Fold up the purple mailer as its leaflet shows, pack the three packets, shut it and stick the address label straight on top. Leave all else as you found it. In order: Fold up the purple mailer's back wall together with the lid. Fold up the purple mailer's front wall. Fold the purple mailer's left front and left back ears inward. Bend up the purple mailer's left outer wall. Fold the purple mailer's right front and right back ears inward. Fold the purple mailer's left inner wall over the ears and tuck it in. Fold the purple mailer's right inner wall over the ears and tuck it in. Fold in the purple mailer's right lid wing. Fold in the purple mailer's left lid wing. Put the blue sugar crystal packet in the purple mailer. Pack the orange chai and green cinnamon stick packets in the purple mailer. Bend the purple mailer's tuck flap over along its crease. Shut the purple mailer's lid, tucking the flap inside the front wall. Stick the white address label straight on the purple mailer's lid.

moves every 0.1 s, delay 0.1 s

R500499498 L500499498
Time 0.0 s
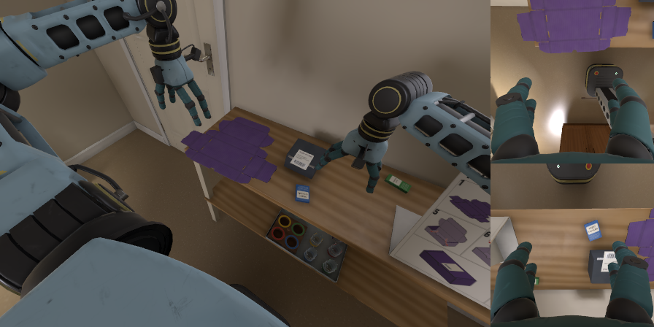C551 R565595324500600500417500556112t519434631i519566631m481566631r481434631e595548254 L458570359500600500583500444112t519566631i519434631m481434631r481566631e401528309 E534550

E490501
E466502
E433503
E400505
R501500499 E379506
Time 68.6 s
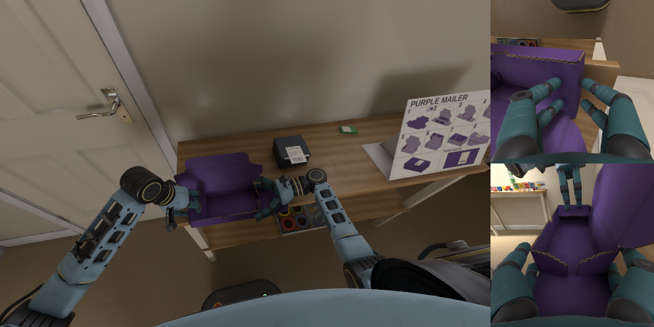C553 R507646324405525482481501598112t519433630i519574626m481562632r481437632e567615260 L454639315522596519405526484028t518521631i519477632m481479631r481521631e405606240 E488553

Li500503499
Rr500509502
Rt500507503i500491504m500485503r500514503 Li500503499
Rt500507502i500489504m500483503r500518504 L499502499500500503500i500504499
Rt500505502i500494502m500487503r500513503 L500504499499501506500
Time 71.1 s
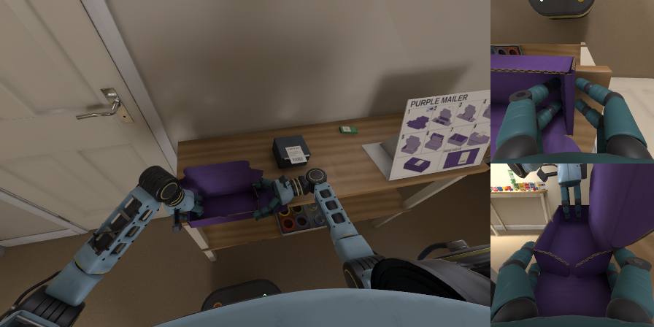C553 R507646323405524481481501598104t519441633i519561631m481560632r481441632e567615260 L453646314507599511402509484018t518511631i519476632m481477631r481511631e408606245 E488553

Rt500500501i500508497m500493501r500505501 L500500499501500499500t500499500i500504499m500503499r500498499
Rt500499500i500508497m500495502r500503501 L501499499502500492500t500494496i500514495m500514495r500488494
Rt500498499i500504498m500496501r500502500 L502499499502500488500t500488493i500524491m500523491r500479489
Ri500503499r500502500 L501499499501500495500t500485491i500527488m500527488r500475485
Ri500501500m500495501r500503501 L502500500499500506500i500521491m500522490r500478487
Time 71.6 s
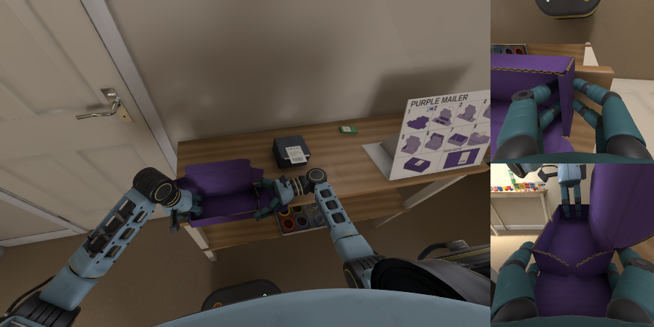C553 R507646324405525481481501598112t519437632i519569629m481561631r481439632e567615260 L453646314515598513403517484005t518506629i519485629m481484629r481505629e407606242 E488553

Rt500505502i500495503m500489503r500510503 L503502500498500514500t500488494m500520491r500479488
Rt500509503i500488504m500483503r500516504 L503504500497500515500
Rt500508502i500490503m500484503r500515503 L502506499498500511500
Rt500505501i500495501m500487502r500512502 L502507499i500517493m500519492
Rt500502501i500503499m500490503r500508502 L501510499
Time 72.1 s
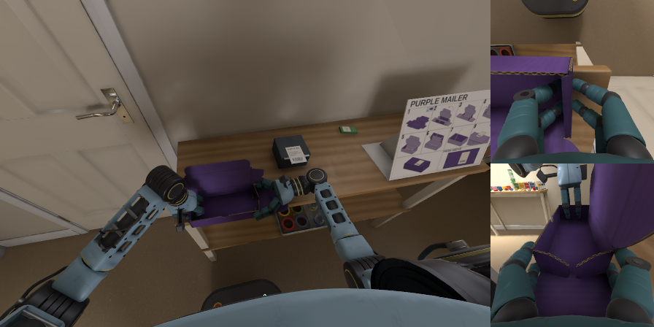C553 R507646324405525481481500598107t519440633i519563631m481560632r481441632e567615260 L453647314500599511401502484004t518506629i519486629m481486629r481505629e409606247 E488553

Rt500499500i500506498m500493502r500505501 L501512499
Rt500498500i500507498m500494502r500503501 L501512499499500501500i500519491m500520491
R499500500t500498499i500504498m500495501r500501500 L501512499
Rm500496501
Rt500501500i500498500m500493501r500504501
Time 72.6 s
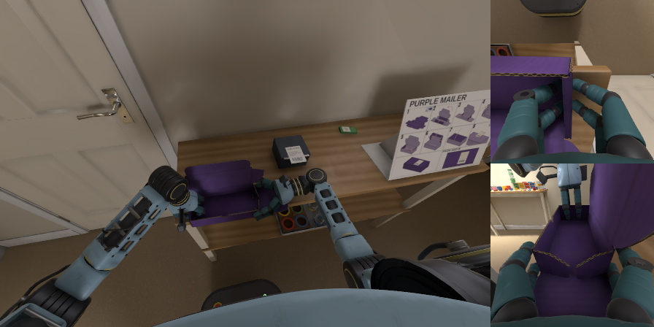C553 R507646324405525482481500598112t519437632i519569629m481562631r481440632e567615261 L453647315499599511401501484003t518506629i519486628m481486629r481505629e409606248 E488553

Rt500506502i500493503m500487503r500511503
Rt500508502i500490503m500484503r500514503
Rt500504501i500495502m500489503r500509502 L500513499
Rt500500501i500501499m500492502r500505501 L500514499
Rt500498500i500505499m500494502r500503501
Rt500498499i500506498m500496501r500501500 L501514499
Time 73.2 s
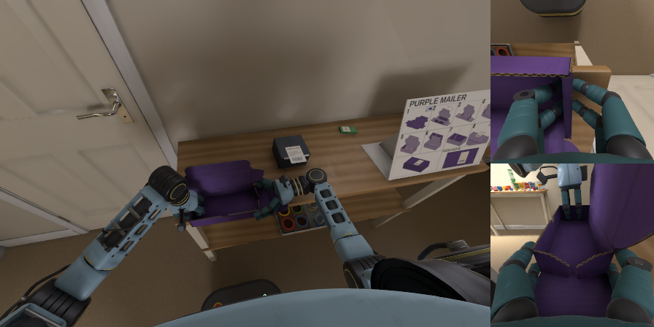C553 R507646324405525482481500598109t519440633i519564630m481561631r481441632e567615261 L453647315499599511401501484003t518505629i519486628m481486629r481505629e409606248 E488553

Rt500498499r500500501
Rt500499500i500502499r500502501
Rt500502501i500498501m500492503r500505502
Rt500507502i500492503m500487503r500512502
Rt500511503i500485505m500480504r500519503
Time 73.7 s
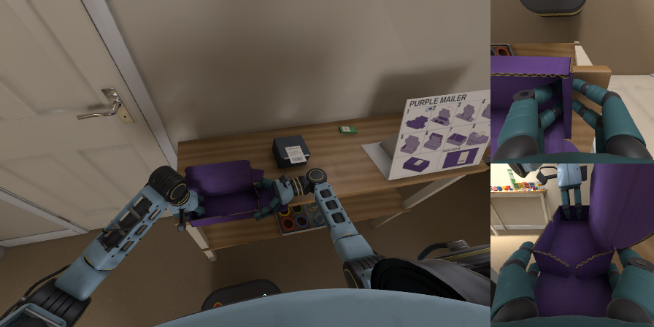C553 R507646324405525482481500598112t519438633i519568629m481561631r481440632e567615261 L453647315499599512401501484003t518505628i519486628m481486629r481505629e409606248 E488553

Rt500511502i500485504m500477504r500520503
Rt500504501i500496501m500485503r500512502
Rt500501500i500501499m500489502r500508501 L501515499498500503500
Rt500499500i500504499m500492502r500505501 L501515499498500505500
Rt500498500i500505499m500494502r500503501 L501515499498500507500
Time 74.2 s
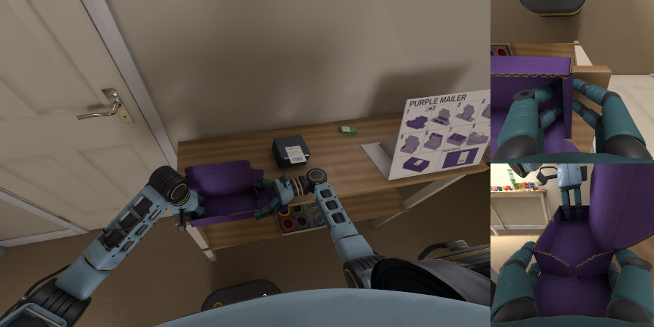C553 R507646324405525482481500598108t519440633i519564630m481561631r481441632e567615261 L453647315498599511401500484003t518505628i519486628m481486629r481505629e409606248 E488553

Rt500498499i500505498m500496501r500501500 L502515499497500508500
Rt500498499i500504498m500496501r500501500 L502516499497500509500
Rt500500499i500501499m500494502r500503501 L501516499497500509500
Rt500504501i500496501m500490502r500507502 L501516499
Rt500507502i500491503m500486503r500512503 L500516499498501504500
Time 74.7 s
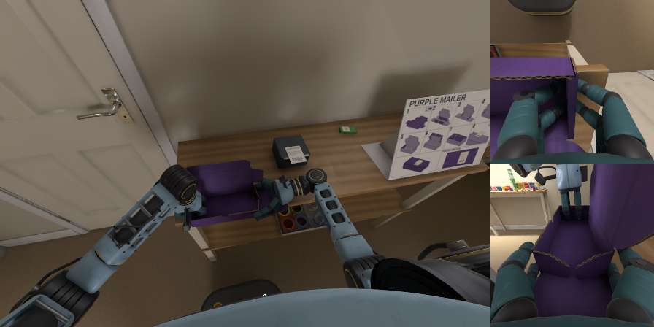C553 R507646324405525482481500598112t519438632i519569629m481562631r481440632e567615261 L453647315487599510402489483003t518506629i519487628m481487628r481506629e412606252 E488553

Rt500504502i500494503m500488503r500509503
Rt500501500i500500501m500492502r500505501
Rt500499500i500504499m500494502r500503501 L500516499498500501500
Rt500498499i500505498m500496501r500501500
Rt500498500i500505498m500497501r500501500
Rt500498500i500504498r500500499
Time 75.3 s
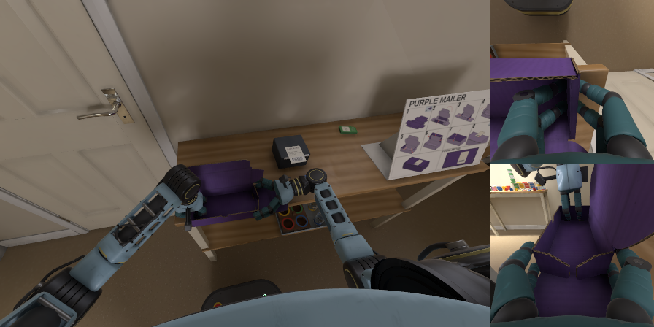C553 R507646324405525482481500598112t519439632i519567630m481562631r481440632e567615261 L453648315485598510402487484003t518507629i519488627m481488627r481507629e413606253 E488553

Rt500498500m500498501 L499514499t500492496i500510496m500511496r500486493
Rt500496498i500503499m500503500r500495499 L499510499t500499500i500502500m500502500r500497499
Rt500492496i500503499m500509497r500490497 L499506499t500502500i500498500m500498500r500502500
Rt500491494i500503498m500511495r500488495 L499500499t500503500i500496501m500496501r500503500
Rt500493496 L499488498501500499500t500510500i500490502m500491501r500511500
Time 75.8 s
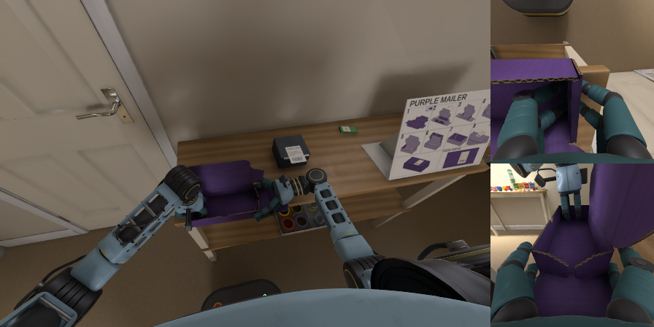C553 R507646324405525482481501598112t519433630i519572628m481565631r481435631e567615260 L453648315485599508402487484005t518509629i519487627m481487628r481509630e413606252 E488553

Ri500501499r500494497 L499470498506501494500t500523501i500473503m500474502r500527500
R505499499501500499500 L502457498512501491500t500534502i500462503m500464503r500536501
R516498501501501497500 L510455501516501491500t500537501i500458502m500458502r500540500
R528498504502502494500m500501500 L521463504519501494500t500534501i500467499m500467499r500535500
R535498506502503492500 L535475509522501499500i500480499m500479499r500524500
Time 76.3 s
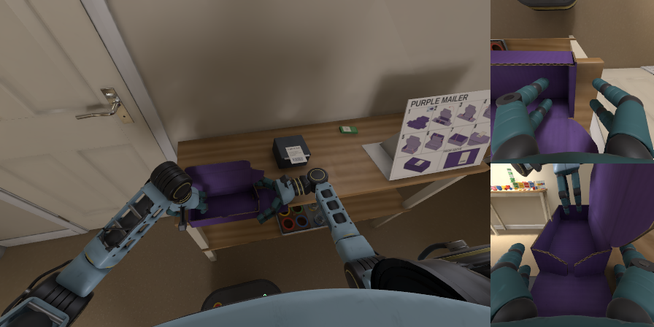C553 R509645324405526482481500598112t519426626i519574626m481573626r481426626e568615259 L454637314493598518401496484074t518542632i519453632m481454632r481542632e410605249 E488553

R534498506502502493500 L544488513523500502500t500512499i500492499m500491499r500513499
R523499503501501495500 L546503515522500503500t500505499
L540517514518500502500
L528532511512500501500i500500501
L516539508
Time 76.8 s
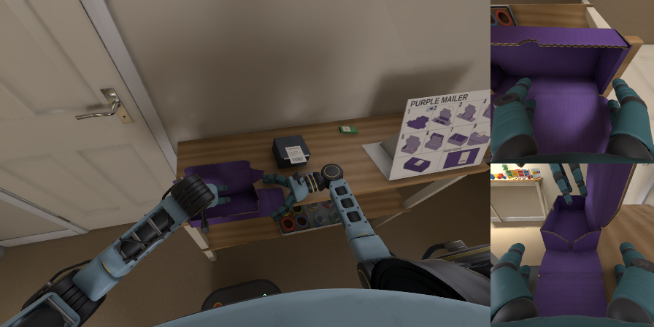C553 R520645326407534485484500599112t519426626i519574626m481574626r481426626e574613259 L470633320492589546401500484112t518566631i519434630m481434631r481565631e415607251 E488553

L507541505503501499500t501495502
L502541505t503485507
R498501502 L498538505t506475513
L495536504t508496503i500509502m500510503r500491503
L496502503500500499500t508490508i500525505m500526506r500475506
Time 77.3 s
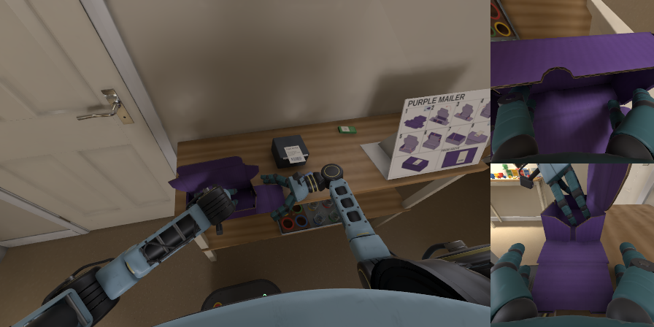C553 R519645327407534485484500599112t519426626i519574626m481574626r481426626e572613261 L474641323485585550402492483112t510589617i519435632m481434631r481566631e420609254 E488553

L493499502t508481514i500539504m500541505r500459505
L495497502501500496500t507479514i500539502m500538502r500462502
Lt504479512i500527499m500527499r500473499
Lt503475513
Lt503472513i500468496m500469496r500531496
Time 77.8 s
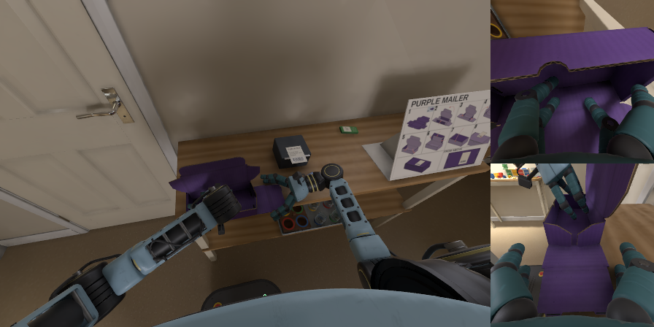C553 R520645326407534485484500599112t519426626i519574626m481574626r481426626e574613259 L475641323479585549403486482094t515585620i519475636m481475636r481525636e424608255 E489553

L499506501501501494500t503472512i500457495m500457495r500543495
Lt503471514i500459495m500459495r500541495
Lt504468515
Lt504465515
Lt505462514
